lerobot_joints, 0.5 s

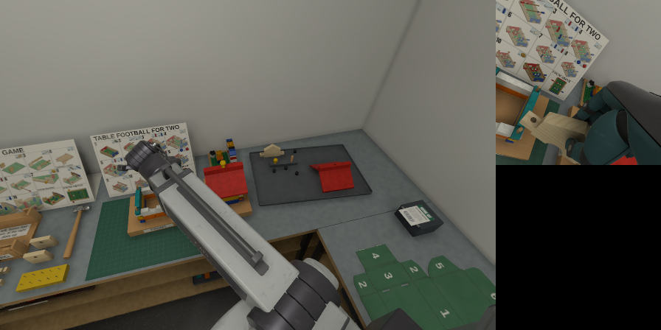R joints -11 96 25 -25 -76 48, 620 43 271, -10 2 -99, 80 -59 -9, 13, tips 14 34 121, 23 62 123, 6 62 122, -8 29 64, -17 31 57. Torso joints 713. Base. Head -36 46. Camera 19 125 912, 56 -40 -72, -58 -81 0
{"j1.pos": -10.7, "j2.pos": 95.6, "j3.pos": 25.1, "j4.pos": -25.1, "j5.pos": -75.9, "j6.pos": 48.2, "grip.pos": 14, "thumb_x.pos": 14.3, "thumb_y.pos": 33.9, "thumb_z.pos": 120.9, "index_x.pos": 22.9, "index_y.pos": 61.7, "index_z.pos": 122.6, "middle_x.pos": 5.6, "middle_y.pos": 61.9, "middle_z.pos": 122.1, "ring_x.pos": -7.7, "ring_y.pos": 28.8, "ring_z.pos": 64.4, "little_x.pos": -16.8, "little_y.pos": 30.7, "little_z.pos": 56.9, "t1.pos": 713.4, "forward.pos": 0.0, "left.pos": 0.0, "turn_left.pos": 0.0, "pan.pos": -35.6, "tilt.pos": 46.3}

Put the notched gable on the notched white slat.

{"j1.pos": -17.4, "j2.pos": 89.0, "j3.pos": 47.5, "j4.pos": -26.1, "j5.pos": -60.5, "j6.pos": 46.4, "grip.pos": 0, "thumb_x.pos": 16.0, "thumb_y.pos": 51.9, "thumb_z.pos": 113.9, "index_x.pos": 21.7, "index_y.pos": 51.8, "index_z.pos": 120.0, "middle_x.pos": 5.4, "middle_y.pos": 52.8, "middle_z.pos": 118.4, "ring_x.pos": -8.0, "ring_y.pos": 29.2, "ring_z.pos": 63.0, "little_x.pos": -16.1, "little_y.pos": 30.6, "little_z.pos": 58.2, "t1.pos": 713.4, "forward.pos": 0.0, "left.pos": 0.0, "turn_left.pos": 0.0, "pan.pos": -35.5, "tilt.pos": 46.4}
